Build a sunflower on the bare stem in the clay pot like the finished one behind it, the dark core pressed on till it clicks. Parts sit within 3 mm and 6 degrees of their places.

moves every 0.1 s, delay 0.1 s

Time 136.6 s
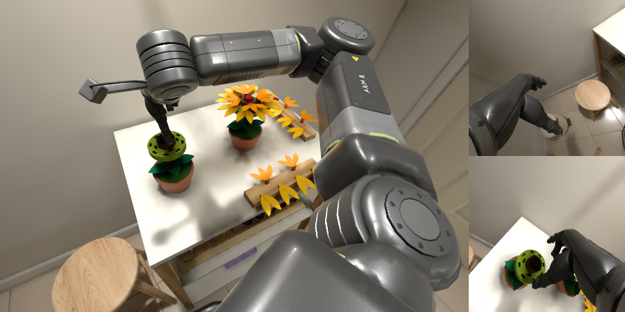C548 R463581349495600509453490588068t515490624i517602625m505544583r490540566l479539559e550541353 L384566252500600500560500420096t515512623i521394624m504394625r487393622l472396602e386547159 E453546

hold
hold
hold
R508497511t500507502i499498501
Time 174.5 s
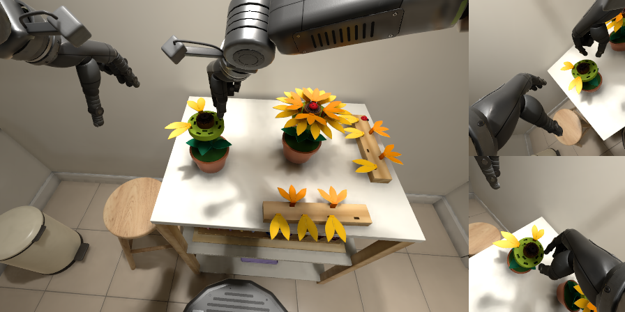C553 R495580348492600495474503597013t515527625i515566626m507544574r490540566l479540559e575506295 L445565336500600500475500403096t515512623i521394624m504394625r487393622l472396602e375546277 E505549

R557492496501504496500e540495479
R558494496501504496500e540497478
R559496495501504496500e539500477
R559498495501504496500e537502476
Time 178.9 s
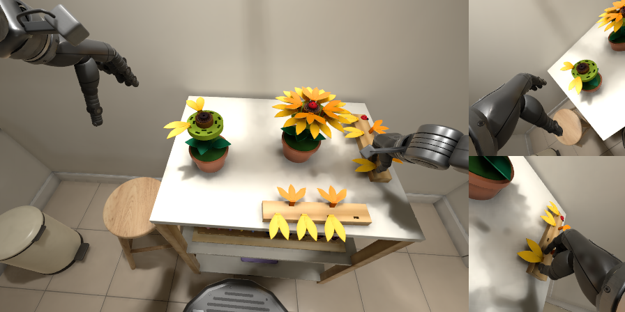C553 R604628342521598498509500600013t515527625i515566626m507544574r490540566l479540559e633547259 L445565336500600500475500403096t515512623i521394624m504394625r487393622l472396602e374546277 E505549

R500499499
Rt500504500i500496500
Rt500506500i500494500
R500500500t500506500i500493500
Rt500505500i500493500
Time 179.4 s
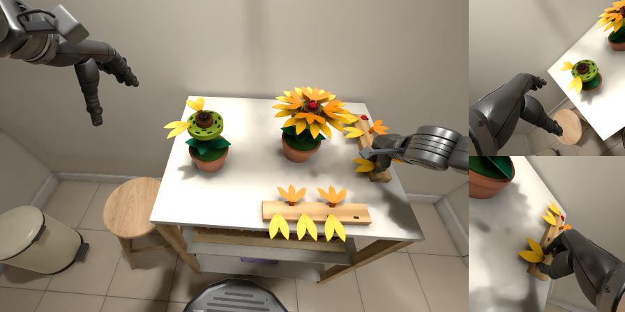C553 R604629342521598498508500600009t515530625i515563626m507544574r490540566l479540559e633548259 L445565336500600500475500403096t515512623i521394624m504394625r487393622l472396602e374546277 E505549

Rt500501499i500497499
Rt501502499i501497499m500500499r500500499
Rm500500498l500500499
Rt500503500i500496500
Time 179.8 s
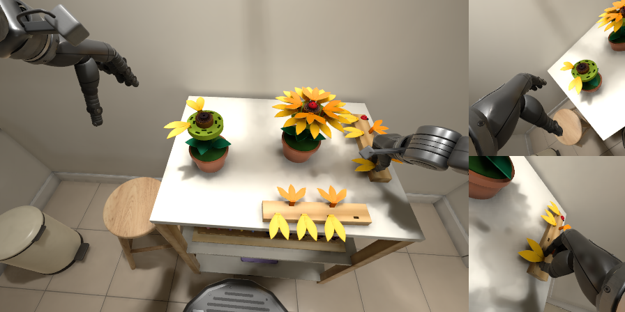C553 R604629342521598498508500600004t515533624i516559626m506544574r490540566l479540559e633548260 L445565336500600500475500403096t515512623i521394624m504394625r487393622l472396602e374546277 E505549

Rr500500499
Ri500497499
Rr500500499
Rt501503499
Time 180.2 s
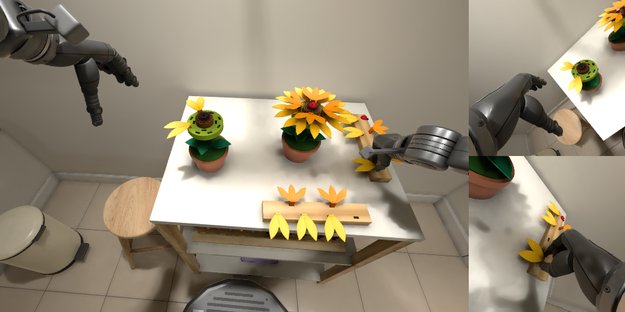C553 R604629343521598498508500600003t514533625i516558626m507544572r490540565l479540558e633548260 L445565336500600500475500403096t515512623i521394624m504394625r487393622l472396602e374546277 E505549

hold
hold
R501499499500500505500
R502497499500500509500
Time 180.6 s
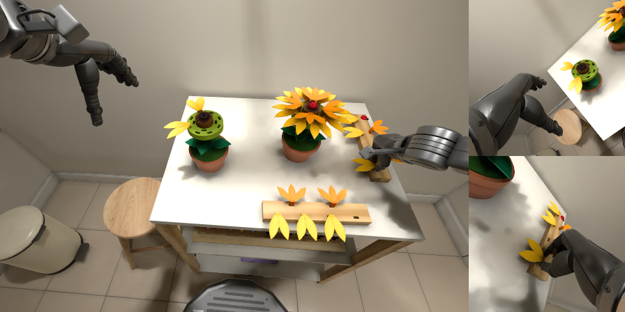C553 R604629342521598498508500600003t515533624i516559626m507544572r490540564l479540558e633548260 L445565336500600500475500403096t515512623i521394624m504394625r487393622l472396602e374546277 E505549

R503494500500500508500
R501490500
R500486500
R499481500500499500500
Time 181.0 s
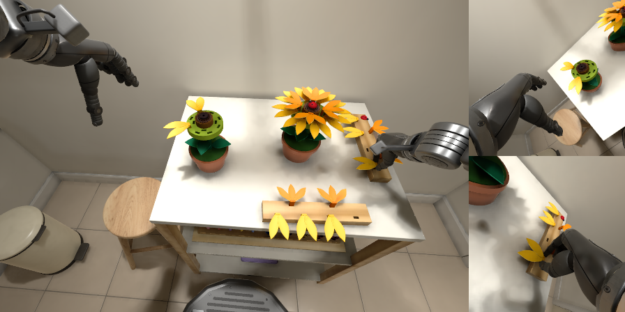C553 R604627342511599498508501600003t515534624i516558626m507544572r490540564l479540558e634548256 L445565336500600500475500403096t515512623i521394624m504394625r487393622l472396602e374546277 E505549

R499473500500494500500
R498465499500489500500e504488488
R495456499500484500500
R492451499500481500500
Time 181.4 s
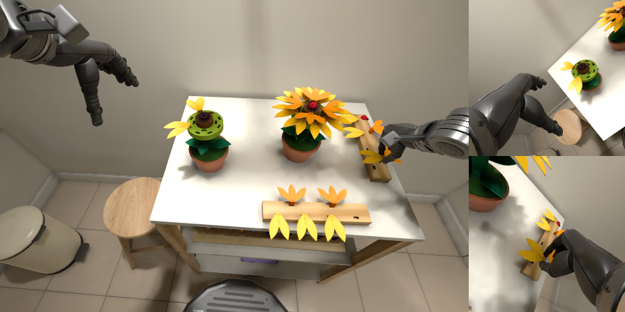C553 R604617342512599499501501600003t515534624i516558626m507544572r490540564l479540558e635545252 L445565336500600500475500403096t515512623i521394624m504394625r487393622l472396602e374546277 E505549

R487450499500480501500
R483451499500480501500
R478454500500480501500
R473456500500480500500
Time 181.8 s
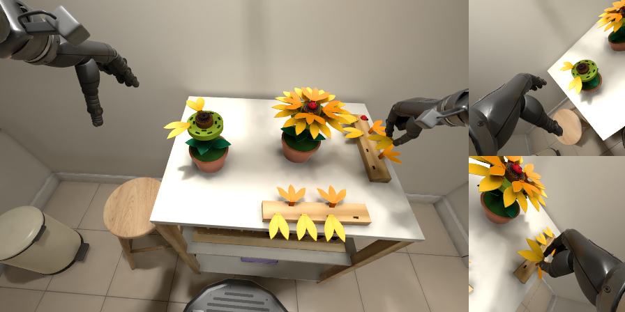C553 R599598342511599502474500597003t515534624i516558626m507544572r490540564l479540558e636541249 L445565336500600500475500403096t515512623i521394624m504394625r487393622l472396602e374546277 E505549

R466461500500480500500e494484512
R462465500500480501500e492483516
R458471500499481501500e491485519
R456476500499481501500e489486522
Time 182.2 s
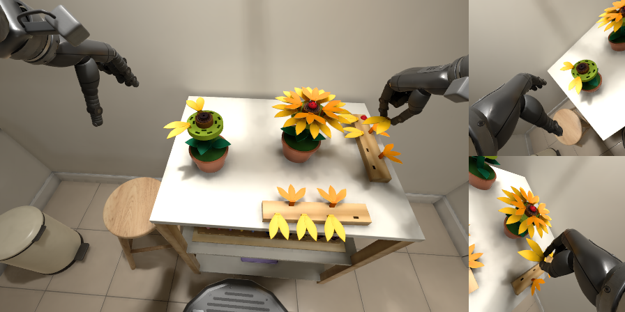C553 R586581343509599506448500585002t515534624i516558626m507544572r490540564l479540558e634535253 L445565336500600500475500403096t515512623i521394624m504394625r487393622l472396602e374546277 E505549

R453481499500480501500e487486524
R451485500500480501500
R450489500500480501500
R449493500499481501500
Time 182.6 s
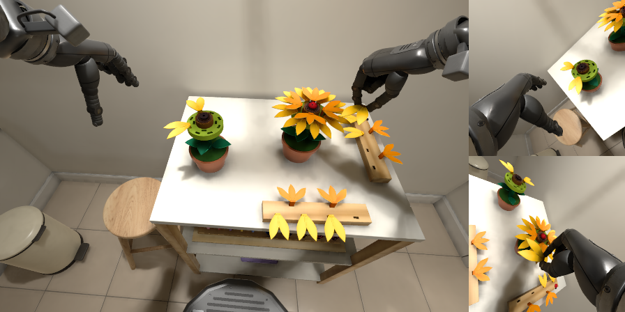C553 R567573343507600507427500568002t515534624i516558626m507544572r490540564l479540558e629530262 L445565336500600500475500403096t515512623i521394624m504394625r487393622l472396602e374546277 E505549

R449496500500481501500
R449499500500480501500e477494531
R450501500500480501500
R450502499500481500500
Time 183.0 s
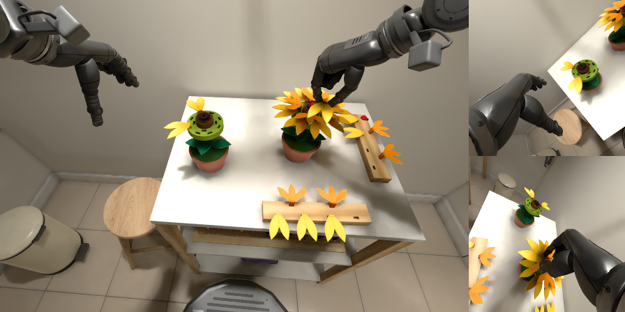C553 R546572343504600508411500545002t515534624i516558626m507544572r490540564l479540558e621527275 L445565336500600500475500403096t515512623i521394624m504394625r487393622l472396602e374546277 E505549

R450505499499481500500
R450507500499480501500e468505532
R451509500500480501500e465506531
R451510500500481501500e463507529
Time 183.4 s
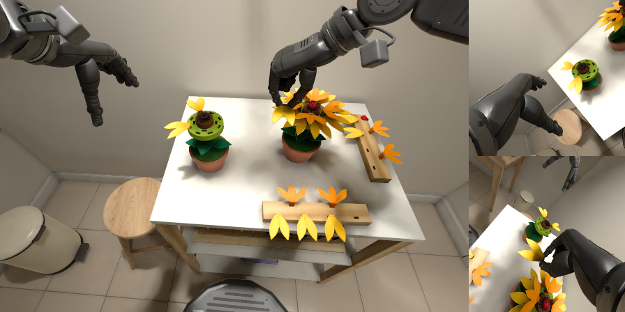C553 R525574343501600507402500519002t515534624i516558626m507544572r490540564l479540558e608528289 L445565336500600500475500403096t515512623i521394624m504394625r487393622l472396602e374546277 E505549

R451513499500481501500
R453513499500481501500
R456515499500481500500
R460514499500483500500e459514519
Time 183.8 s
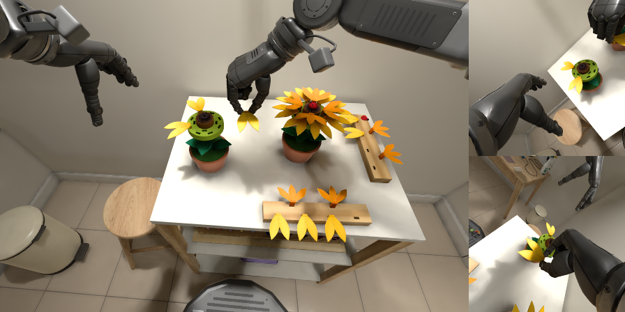C553 R505579344499600507400499491002t515534624i516558626m507544572r490540564l479540558e592533300 L445565336500600500475500403096t515512623i521394624m504394625r487393622l472396602e374546277 E505549

R467513499500486501500e463511515
R474511499500489501500
R482509500500492500500
R487508499500493500500
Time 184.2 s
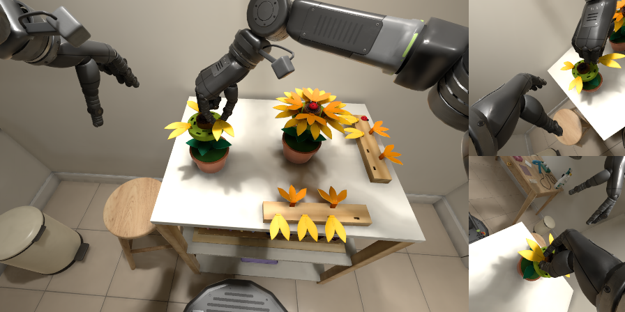C553 R491585344497600506404499471002t515534624i516558626m507544572r490540564l479540558e578538307 L445565336500600500475500403096t515512623i521394624m504394625r487393622l472396602e375546277 E505549

R491506499500495500500
R494505499500496500500
R497503499
hold
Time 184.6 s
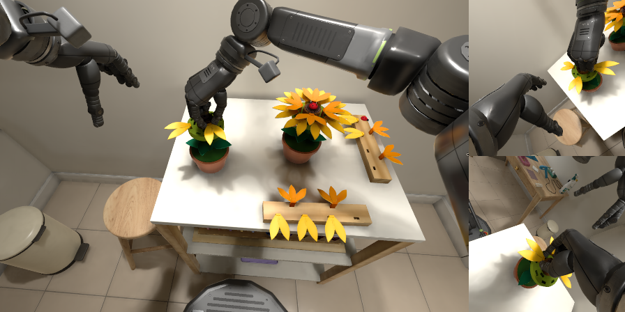C553 R486588344497600505407499463002t515534624i516558626m507544572r490540564l479540558e571541309 L445565336500600500475500403096t515512623i521394624m504394625r487393622l472396602e374546277 E505549

hold
hold
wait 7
R502498499
hold
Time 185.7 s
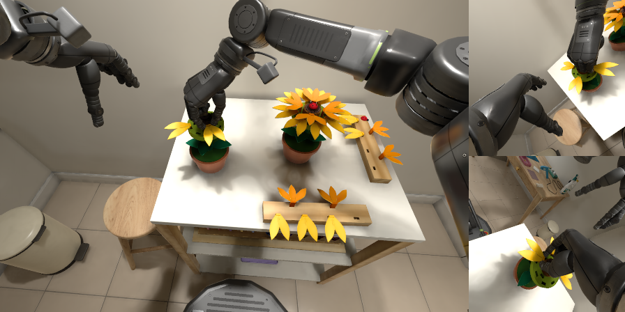C553 R486589344497600505407499462002t515534624i516558626m507544572r490540564l479540558e571541309 L445565336500600500475500403096t515512623i521394624m504394625r487393622l472396602e374546277 E505549

hold
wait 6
R502501499499500501500
R503503499498500501500
R503504500
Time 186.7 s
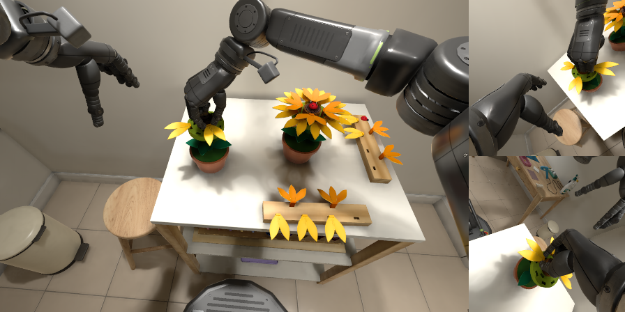C553 R486589344497600505407499462002t515534624i516558626m507544572r490540564l479540558e571541309 L445565336500600500475500403096t515512623i521394624m504394625r487393622l472396602e374546277 E505549

R501503500
R501502499
R501502498
R501503499
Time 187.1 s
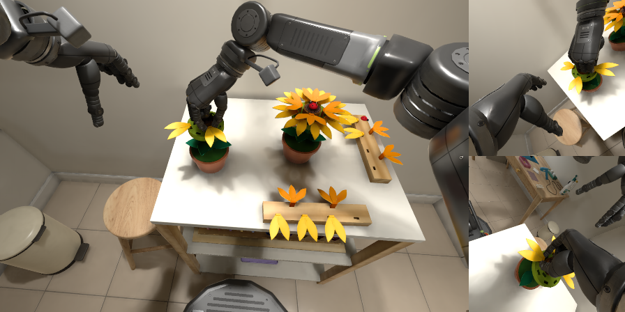C553 R486591344496600503407498462002t515534624i516558626m507544572r490540564l479540558e571543309 L445565336500600500475500403096t515512623i521394624m504394625r487393622l472396602e374546277 E505549

R501504499
hold
R501501499t499502500
Rt500501500i500499500
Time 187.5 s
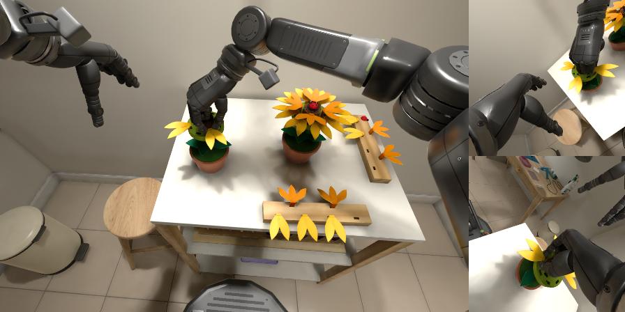C553 R486592344496600503407498462002t515534624i516558626m507544572r490540564l479540558e572544309 L445565336500600500475500403096t515512623i521394624m504394625r487393622l472396602e374546277 E505549

Rt500499500i500501500
Ri500502500
Rt501498500i500502500
Rt500497500i499503500
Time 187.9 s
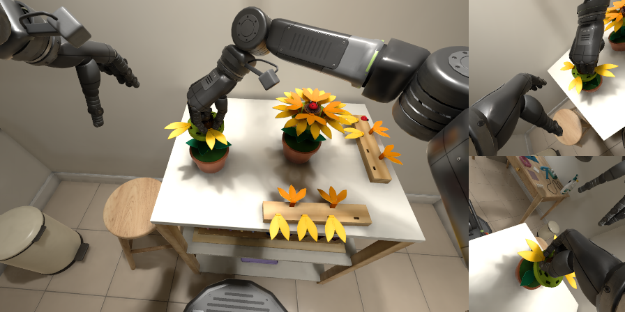C553 R486592344496600503407498462004t515533624i516559626m507544572r490540564l479540558e571544309 L445565336500600500475500403096t515512623i521394624m504394625r487393622l472396602e374546277 E505549

Rt500498500i499503500r500500501
Rt500499500m500500501l500500501
Rt500501500i500501500r500500501
Rr500500501
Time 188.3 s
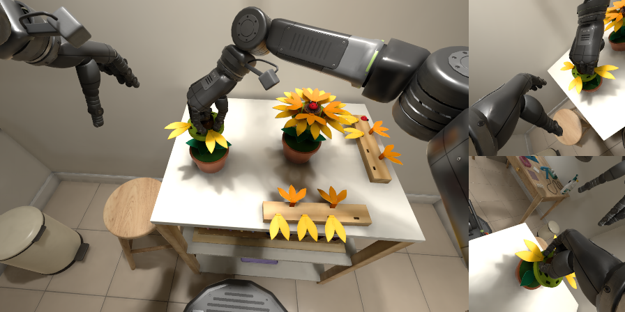C553 R486592344496600503407498462007t515531625i515562626m507544573r490540565l478540559e571544309 L445565336500600500475500403096t515512623i521394624m504394625r487393622l472396602e374546277 E505549

Rm500500501
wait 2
Lm500501500
Li498500500m500515500r500508501l500501501
Li496500500m500547485r500538496l502520507
Li495500500m501555465r502563471l505552498
Lm502541453r502553450l507562471
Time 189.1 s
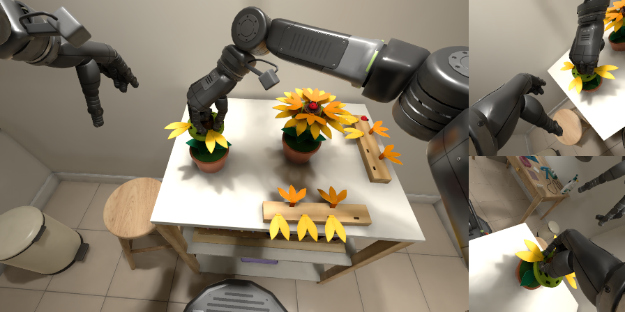C553 R486592344496600503407498462007t515531625i515562626m507544574r490540566l478540559e571544309 L445565336500600500475500403086t515512623i518395624m504428618r487420621l473409608e374546277 E505549

Li498500500m502517465r502526452l505541452
Lr501504473
Lm501501495l500499483
hold
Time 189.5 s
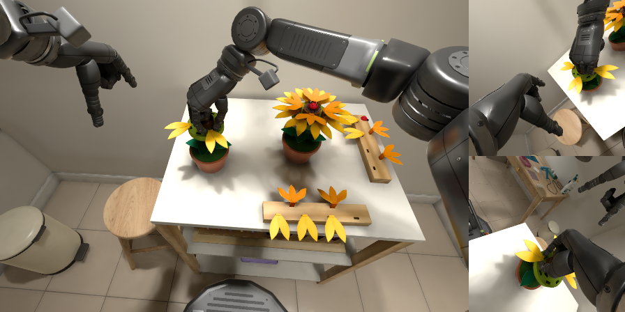C553 R486592344496600503407498462007t515531625i515562626m507544574r490540566l478540559e571544309 L445565336500600500475500403072t515512623i515395624m506456576r490460568l478462563e374546277 E505549

R501497499 Lm500500499r500500499l501500498
R501494499
R501491499 L508501496500503500500t500495501i500505501l500500499
R501489498 L519505492500507500500t500489502i500510502
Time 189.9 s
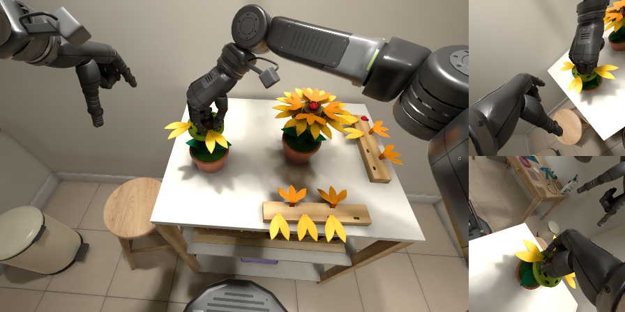C553 R486591344496600503407498462007t515531625i515562626m507544574r490540566l478540559e571544309 L445565336500600500474500403072t515512623i515395624m506456574r490460566l479461560e374546277 E505549

R508486501500503500500e504489499 L532511488500512500500t500488501i500512501
R519483505500509500500 L541515485500516500500t500487500i500513500
R532482510499515500500 L547518483500519500500t500490500i500511500
R540483513499518499500 L548518482500519500500t500489500i500512500
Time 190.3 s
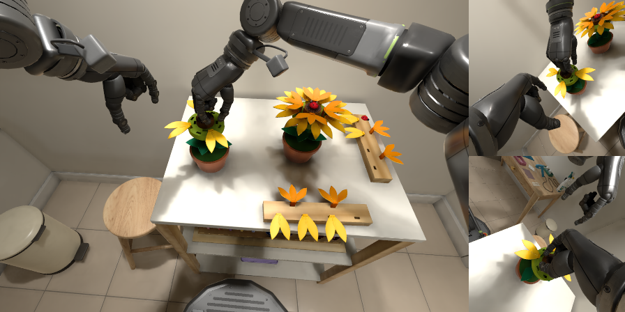C553 R491585345497600503405498470007t515531625i515562626m507544574r490540566l478540559e575540308 L459570331500600500457500410048t515497625i515411625m506456574r490460566l478461560e378547282 E505549

R545484515499520499500e535487487 L548520482500519500500t500487500i500512500e519505524
R546485515499521499500e534487485 L547520483500519500500t500489500i500512500
R546486515499521500500e532488484 L546521482500519500500t500490500i500512500
R547487515499520500500e531490483 L547522482500519500500t500491500i500505500
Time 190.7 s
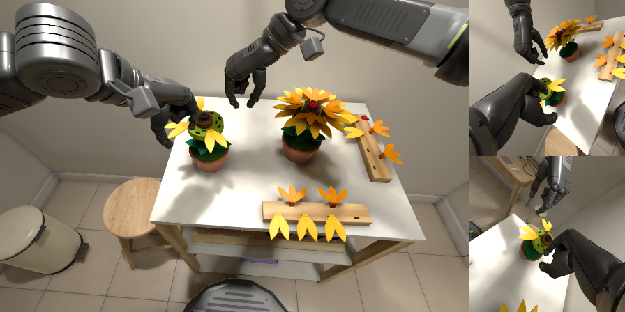C553 R508579352499600502400499498007t515531625i515562626m507544574r490540566l478540559e588535302 L477578324500600500435500424027t515483625i515426625m506456574r490460566l478461560e385549292 E505549

R547488516499520499500 L546522483500519499500t500491500i500505500
R547492515499520499500 L546524483500519499500t500498499i500506499
R545495515499520499500 L544525483500519500500t501488497i502518496m500500498r500500498l501499498
R542500514499519500500e520496485 L544525483501519500500t500498500i500502500m499500500r500500499l501500500
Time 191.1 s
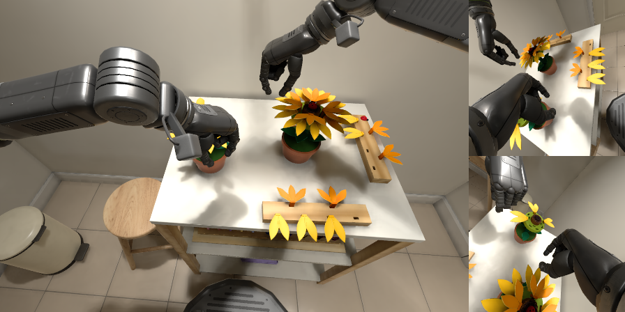C553 R527576358500600501404499526007t515531625i515562626m507544574r490540566l478540559e600532296 L496589317500600500417500445015t515475624i516434625m506456574r490460566l478461560e396555303 E505549

R530503510499514500500 L543526484501519499500t501489498i501506498m500500499r500500498l500500499
R515501504500507500500 L541529484500519499500t499504501i498492502m500500501r500500501l500500501
L538531485500519500500
L537533486500519500500
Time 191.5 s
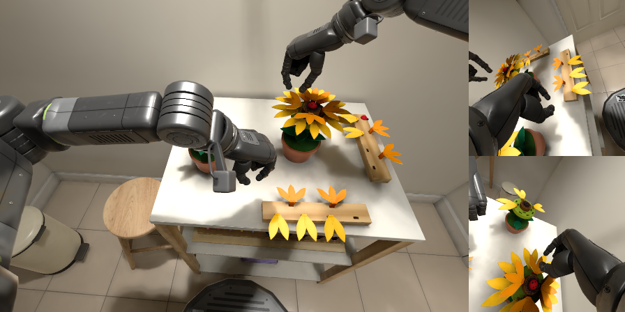C553 R538577362499600500409499542007t515531625i515562626m507544574r490540566l478540559e605531291 L513600311500600500405500469007t516469623i516438625m506456574r490460565l479461559e410563311 E505549

L532533488500517499500
L526532490500515499500i500499500e523516503
L518528492501513499500
L511523495501510499500
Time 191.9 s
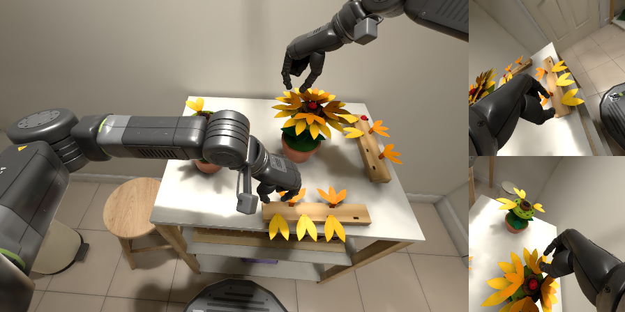C553 R538577362500600500409499542007t515531625i515562626m507544574r490540566l478540559e605531291 L525614307500600500400500492013t515473624i515434625m506456574r490460566l479461560e423571314 E505549

L505519496500508500500
L502515498500506500500
L501510499
R499499499 L500505499
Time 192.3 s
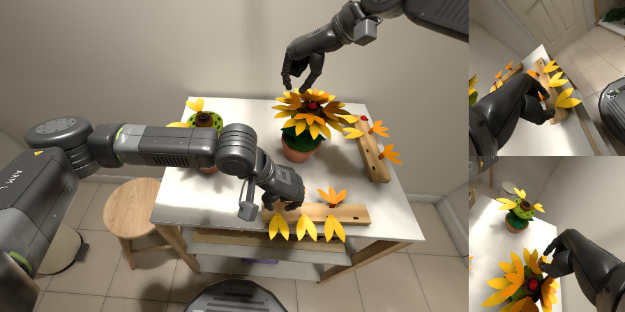C553 R537577362500600500409499542007t515531625i515562626m507544574r490540566l478540559e605531291 L528622306500600500400500503014t515474624i515434625m506456574r490460566l479461560e426575313 E505549

hold
hold
L499498499500501500500
hold
hold
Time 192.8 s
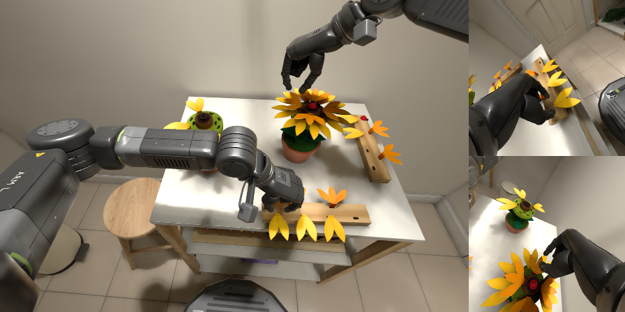C553 R537577362500600500409499542007t515531625i515562626m507544574r490540566l478540559e605531291 L528623306500600500400500504014t515474624i515434625m506456574r490460566l479461560e426576313 E505549

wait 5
R498499499 L499500499
R497499499 L498500499
hold
hold
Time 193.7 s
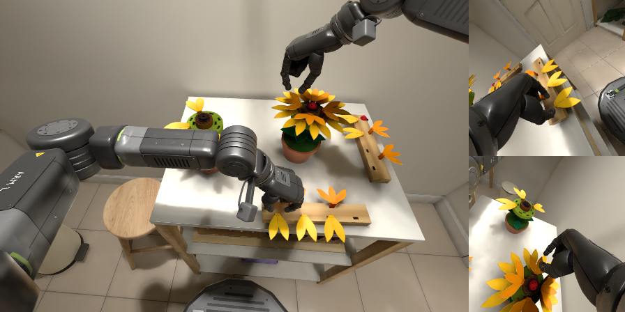C553 R537577362500600500409499542007t515531625i515562626m507544574r490540566l478540559e605531291 L528623306500600500400500504014t515474624i515434625m506456574r490460566l479461560e426576313 E505549

hold
L500505499
L500512499
L500514499500501499500
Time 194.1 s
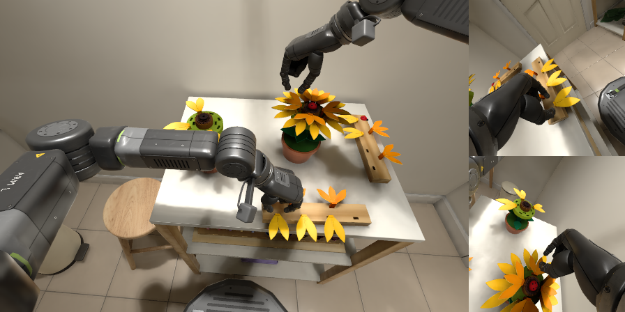C553 R537577362500600500409499542007t515531625i515562626m507544574r490540566l478540559e605531291 L528624306500600500400500504014t515474624i515434625m506456574r490460566l479461560e426576313 E505549

L499512499
L499507499500500500500
hold
hold
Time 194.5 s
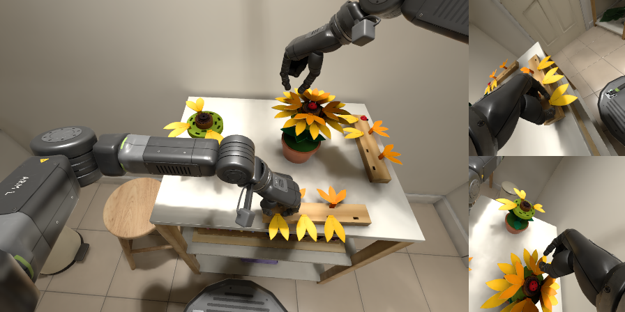C553 R537577362500600500409499542007t515531625i515562626m507544574r490540566l478540559e605531291 L528629305500600500400500505014t515474624i515434625m506456574r490460566l479461560e426579312 E505549

Lt500498500i500503500
Lt500492500i500505500
L499499500t500490500i500505500
Lt500496500i500505500
Lt500496500i500505500
